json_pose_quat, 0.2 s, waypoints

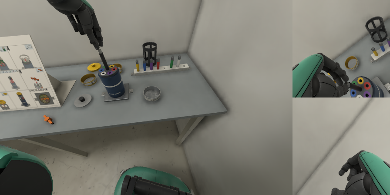R 481 -95 686, 58 0 -82, 82 -1 58, 17, tips 15 24 124, 15 70 126, 6 43 74, -10 40 66, -22 39 60. L 484 259 250, 1 2 -100, -95 -33 -1, 2, tips 15 -38 124, 24 -55 126, 6 -54 125, -10 -40 66, -21 -39 59. Base. Head 13 38. Camera 188 19 386, 60 18 -78, 22 -97 -5
{"right": {"position": [0.481, -0.095, 0.686], "rotation": [0.212, 0.678, 0.671, 0.214], "gripper": 0.017, "thumb": [0.015, 0.024, 0.124], "index": [0.015, 0.070, 0.126], "middle": [0.006, 0.043, 0.074], "ring": [-0.010, 0.040, 0.066], "little": [-0.022, 0.039, 0.060]}, "left": {"position": [0.484, 0.259, 0.250], "rotation": [0.010, -0.814, 0.580, 0.003], "gripper": 0.002, "thumb": [0.015, -0.038, 0.124], "index": [0.024, -0.055, 0.126], "middle": [0.006, -0.054, 0.125], "ring": [-0.010, -0.040, 0.066], "little": [-0.021, -0.039, 0.059]}, "base": [0.000, 0.000, 0.000], "head": [0.225, 0.659]}

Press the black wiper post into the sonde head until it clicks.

{"right": {"gripper": 0.018, "index": [0.015, 0.070, 0.125], "little": [-0.021, 0.039, 0.060]}, "left": {"position": [0.485, 0.260, 0.251], "gripper": 0.000, "thumb": [0.015, -0.043, 0.124], "index": [0.024, -0.050, 0.126], "middle": [0.006, -0.051, 0.125]}}
